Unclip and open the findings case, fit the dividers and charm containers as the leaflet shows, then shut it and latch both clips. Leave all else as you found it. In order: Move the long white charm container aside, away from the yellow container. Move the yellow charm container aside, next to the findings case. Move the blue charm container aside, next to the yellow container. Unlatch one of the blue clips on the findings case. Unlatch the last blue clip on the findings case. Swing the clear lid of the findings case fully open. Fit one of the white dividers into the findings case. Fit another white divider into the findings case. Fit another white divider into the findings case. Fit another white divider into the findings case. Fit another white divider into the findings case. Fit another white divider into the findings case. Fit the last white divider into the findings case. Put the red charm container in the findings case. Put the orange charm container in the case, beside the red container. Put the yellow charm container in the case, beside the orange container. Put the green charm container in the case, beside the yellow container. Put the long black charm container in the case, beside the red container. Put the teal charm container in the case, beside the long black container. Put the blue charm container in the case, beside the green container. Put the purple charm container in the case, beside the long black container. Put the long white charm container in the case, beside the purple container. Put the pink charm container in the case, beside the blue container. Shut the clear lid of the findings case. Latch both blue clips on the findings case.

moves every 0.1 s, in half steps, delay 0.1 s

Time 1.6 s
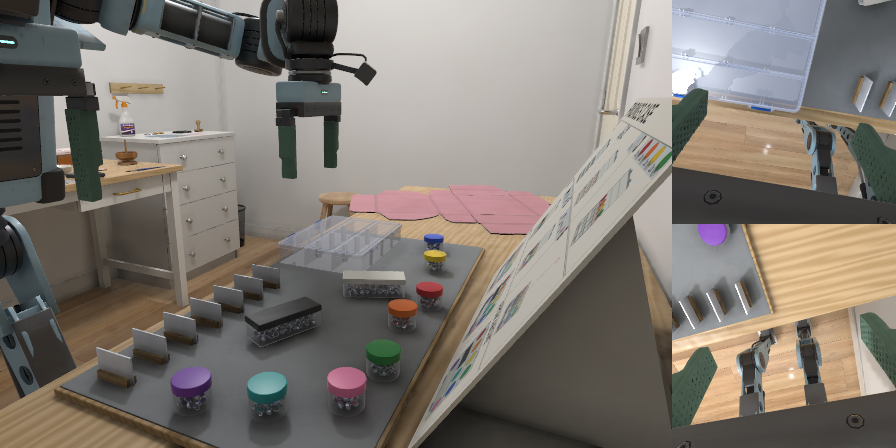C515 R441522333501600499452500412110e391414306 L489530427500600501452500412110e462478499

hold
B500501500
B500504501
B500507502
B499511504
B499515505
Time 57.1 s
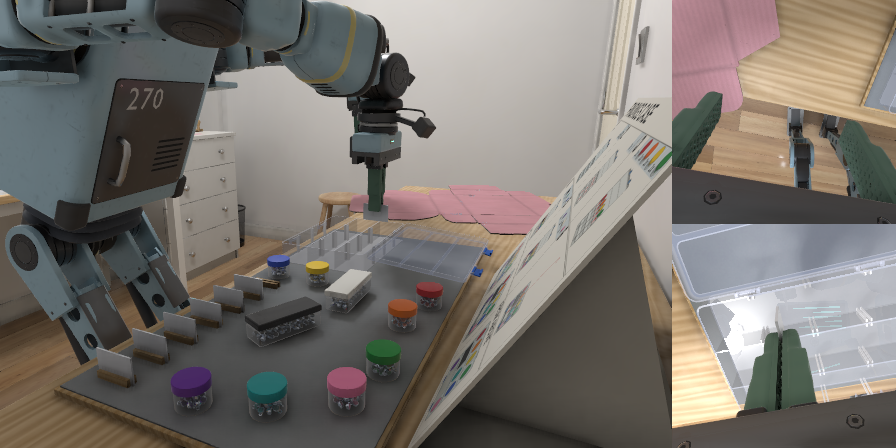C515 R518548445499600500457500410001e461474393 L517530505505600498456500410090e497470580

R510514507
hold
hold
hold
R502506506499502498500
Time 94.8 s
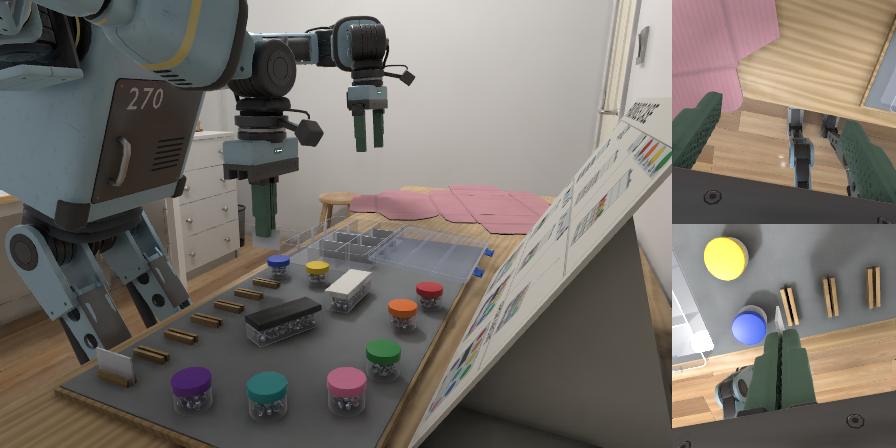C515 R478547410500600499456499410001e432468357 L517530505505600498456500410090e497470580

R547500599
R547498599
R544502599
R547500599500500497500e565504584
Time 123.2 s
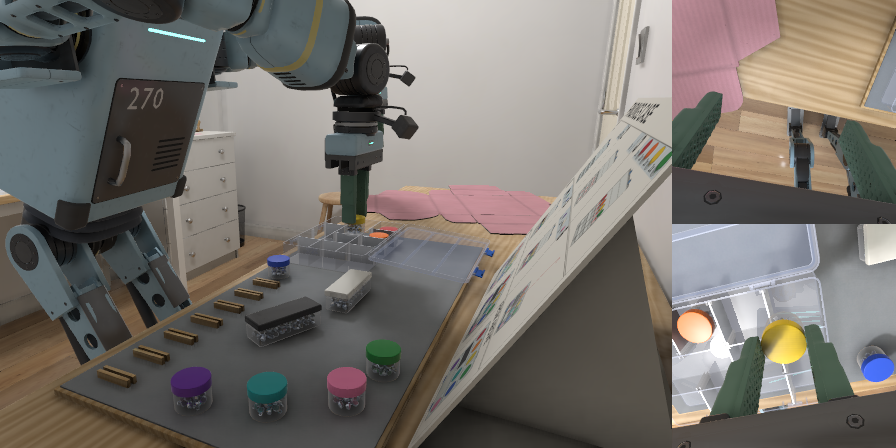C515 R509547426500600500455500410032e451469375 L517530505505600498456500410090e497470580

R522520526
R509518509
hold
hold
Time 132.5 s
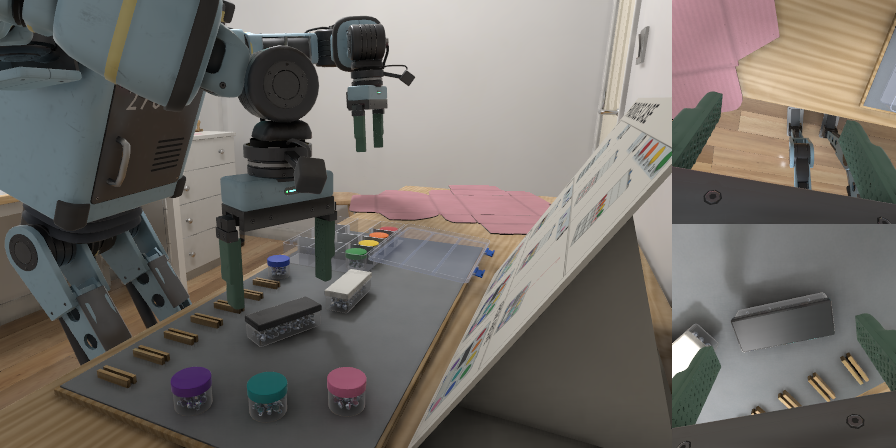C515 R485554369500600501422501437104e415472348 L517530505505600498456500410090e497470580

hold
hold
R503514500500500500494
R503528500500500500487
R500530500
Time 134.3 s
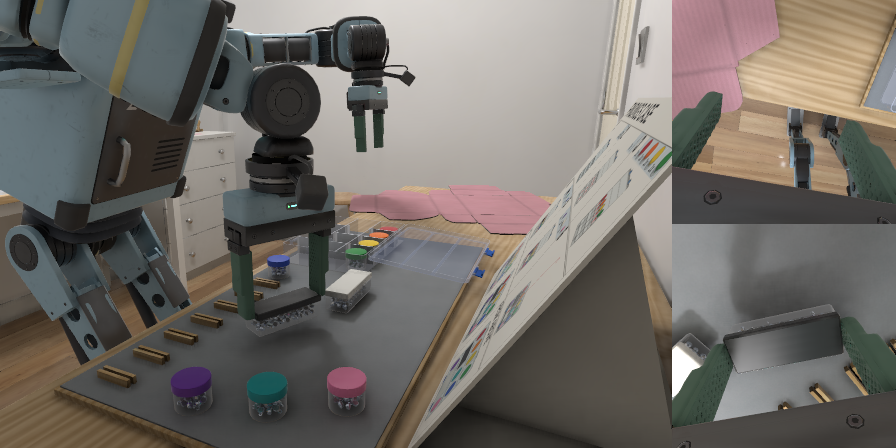C515 R485556369500600500422500438083e416473348 L517530505505600498456500410090e497470580

R524458574500488500500e538474519
R528486593500486500500
R531498604500484500500
R532500603500484500500
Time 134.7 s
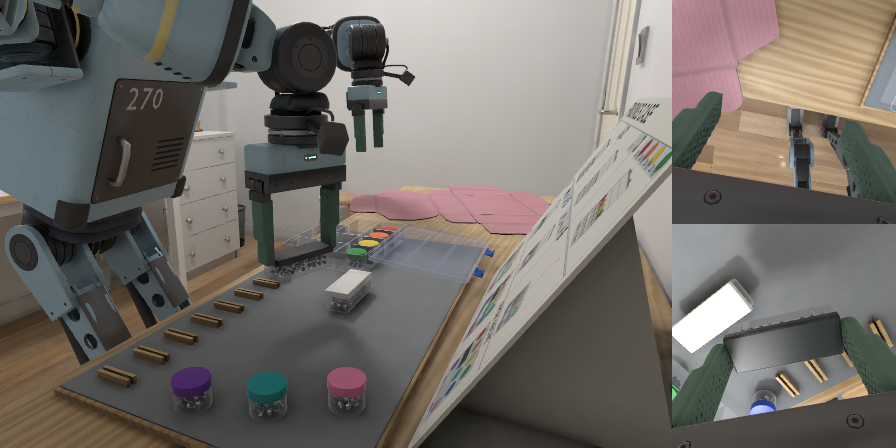C515 R490546384501600500427500432083e423468352 L517530505505600498456500410090e497470580

R532500603500484500500
R531500604500484500500e566494551
R531500601500484500500e565494556
R532498603500484500500e565498562
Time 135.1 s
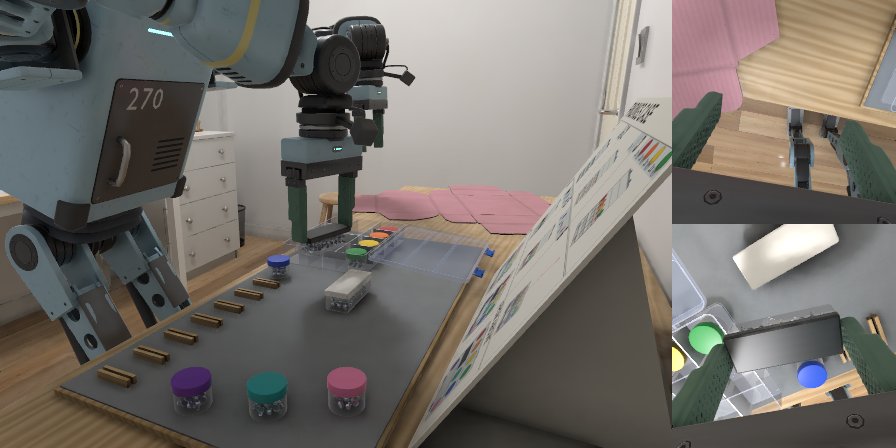C515 R497546409500600500436500423083e441468365 L517530505505600498456500410090e497470580

R533500604502484499500e562504566
R533500604500486497500
R531500601499486498500
R531500601499484498500
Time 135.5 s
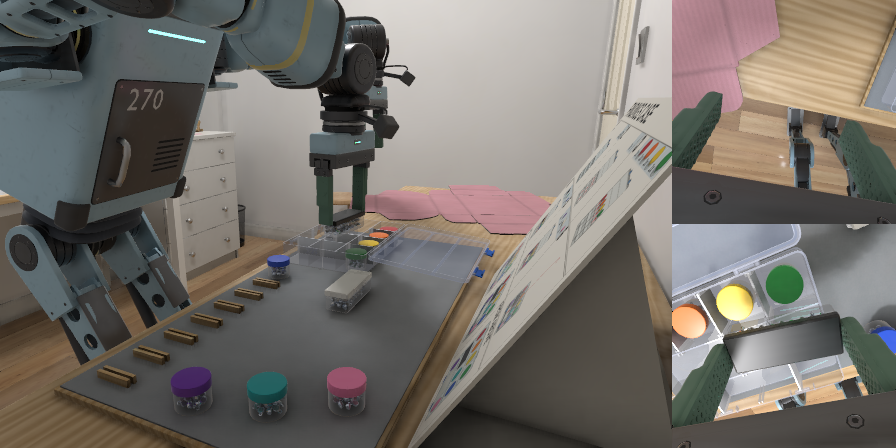C515 R503547428500600500444500417083e451468376 L517530505505600498456500410090e497470580

R530502597500484500500
R528508586502486499500
R519514560
R509520530499496498500
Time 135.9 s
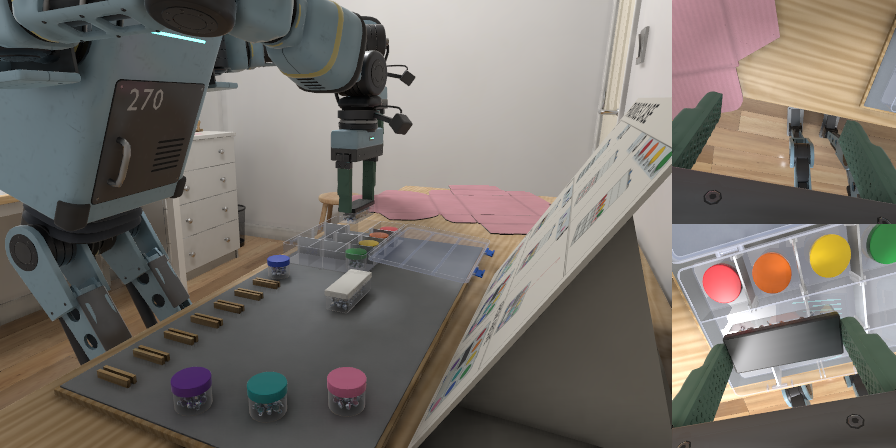C515 R509547449500600500454500411083e461471392 L517530505505600498456500410090e497470580

R504514509
hold
hold
hold
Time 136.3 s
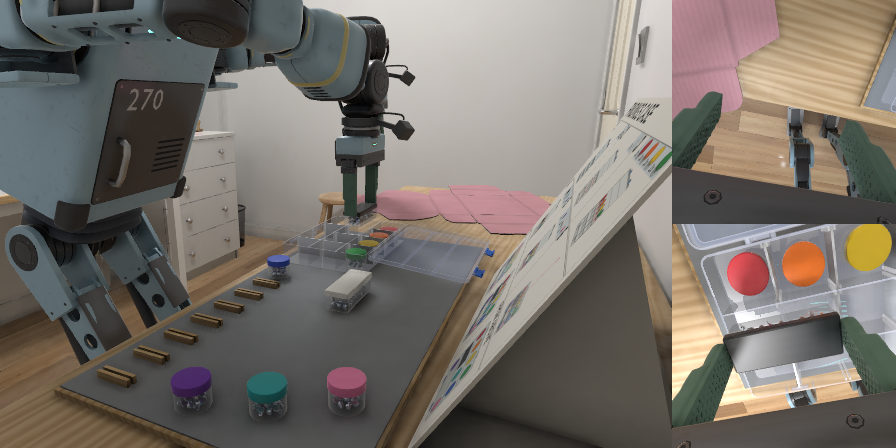C515 R511550453501600499456500410083e462473396 L517530505505600498456500410090e497470580

R498516501502500499500
R496530501
R496536501e501512504
R498530501500502500510
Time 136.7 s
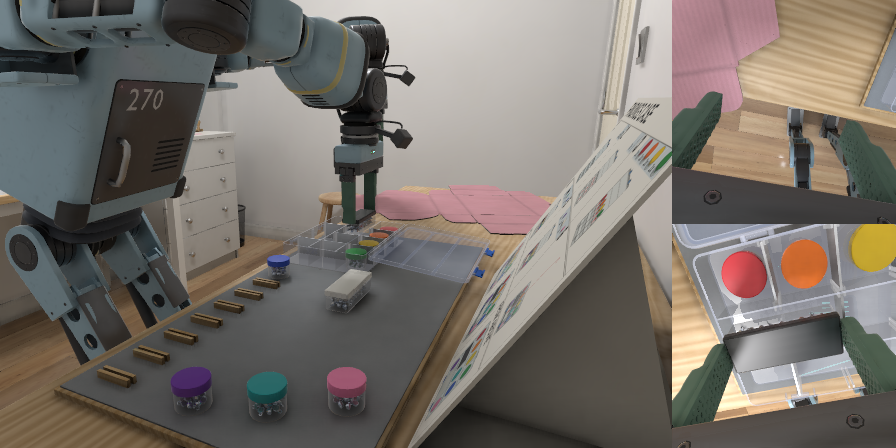C515 R510555453502600500456501410083e462476396 L517530505505600498456500410090e497470580

R500518500500502500507
hold
hold
R500496500
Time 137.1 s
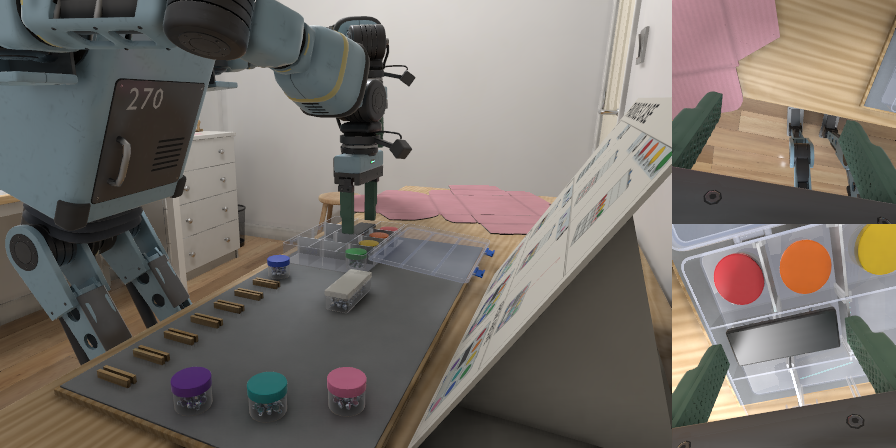C515 R510557453502600500455501411090e463476397 L517530505505600498456500410090e497470580

R499476498
R496458488500500500464
R491462450
R481480412500498500500
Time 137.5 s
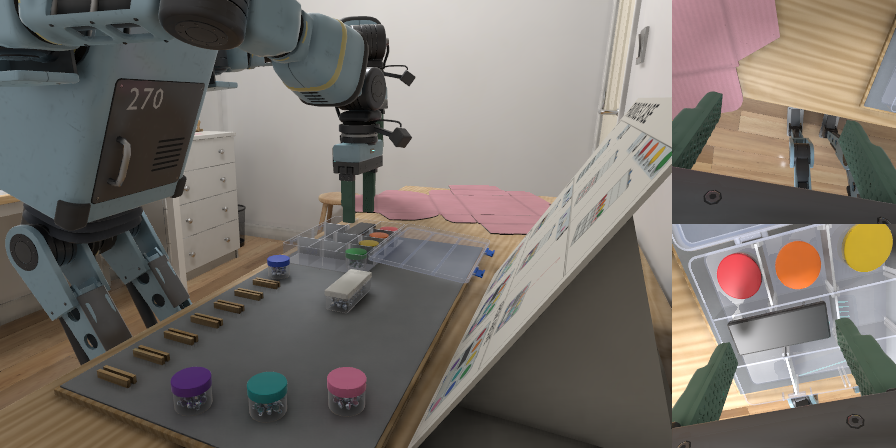C515 R510551451502600500455501411069e462474395 L517530505505600498456500410090e497470580

R477494393
R476500392
R476502392
R476500392501500502500e444490429
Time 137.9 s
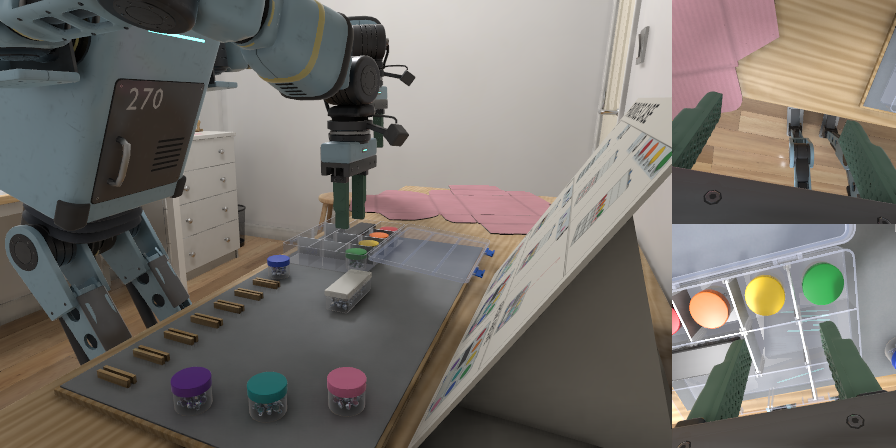C515 R505550428502600500456501410054e453471378 L517530505505600498456500410090e497470580

R477500393
R478500390
R477502393
R478500390498498501500
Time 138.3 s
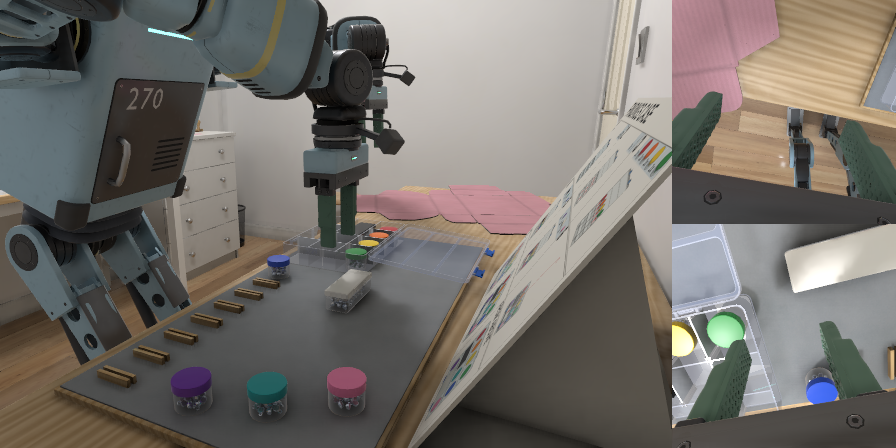C515 R500550405502600501456501410054e441470364 L517530505505600498456500410090e497470580

R477500393
R478502390e446498463
R478502390e447498467
R477500393501500502500e450502472
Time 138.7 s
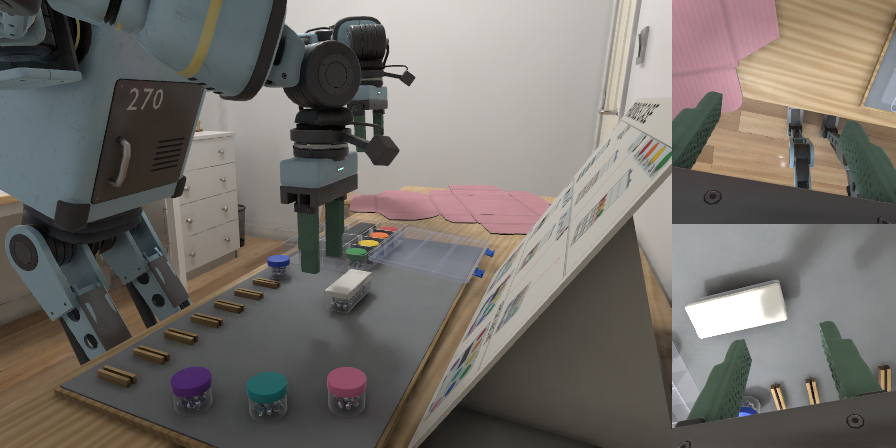C515 R495551381501600500456501410054e428471354 L517530505505600498456500410090e497470580

R478498390
R478502390
R478502390
R477502393
